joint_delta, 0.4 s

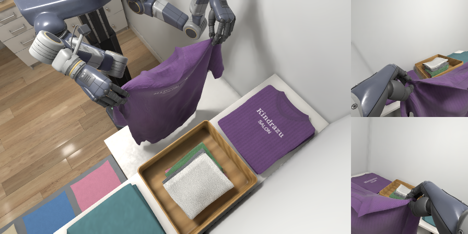R joints -24 98 32 84 -20 -115 -11, 564 -131 685, 30 41 -86, 93 6 35, 0, tips 13 56 117, 23 58 126, 3 60 127, -13 51 122, -28 52 109. L joints 26 88 -2 80 47 -109 17, 561 244 676, 29 -41 -86, -94 6 -34, 0, tips 17 -47 121, 21 -59 126, 4 -55 124, -12 -52 122, -28 -54 110. Torso joints 682. Base. Camera 920 -181 1286, -30 22 -93, 59 81 0

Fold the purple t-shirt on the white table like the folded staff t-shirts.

R504501500494504494491500t506519487i496476489m501486493r500500500l500500500 L512515485484519509493500t501486493i499516494m500504498r500499500 B500500500
